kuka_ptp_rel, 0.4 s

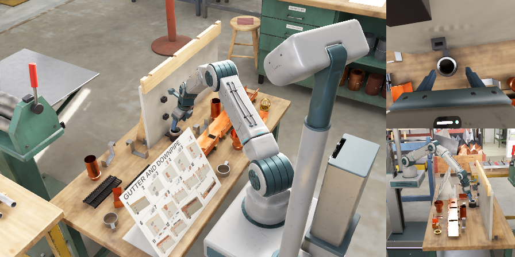R joints 33 60 4 74 14 31 -42, 665 -320 93, 32 1 -95, 0 -100 -1, 73. Torso joints 518. Base. Camera -221 768 1211, 46 -62 -64, -82 -57 -4

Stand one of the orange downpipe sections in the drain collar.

PTP_REL {A1 0.75, A2 -2.75, A3 -5.58, A4 -0.45, A5 2.73, A6 0.87, A7 10.03}
